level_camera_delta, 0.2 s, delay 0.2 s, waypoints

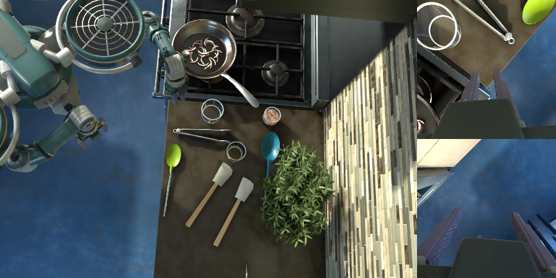R -282 1545 422, 0 100 0, -75 0 -67, 80. L 11 1586 584, 9 98 -18, -75 -5 -66, 22. Camera 1703, 7 96 26, 100 -8 0

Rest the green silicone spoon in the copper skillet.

R500501500500500500500 L490510400493537487500
